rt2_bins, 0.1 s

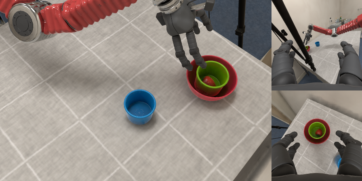R 699 -536 921, 56 -16 -81, -28 -96 0, 106, tips 18 -61 146, 18 61 147, -18 62 147, -18 -61 147. L 546 15 1106, -9 -99 -7, -96 11 -27, 126, tips 18 74 147, 18 -74 147, -18 -74 147, -18 74 147. Camera 518 -984 1496, 2 48 -87, 100 -2 1

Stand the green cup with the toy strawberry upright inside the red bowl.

1 128 128 128 128 128 128 40 128 128 128 128 128 128 128 128 128 128 128 128 128 128 128 128 128 128 0 128 128 128 128 128 128 128 128 128 128 128 128
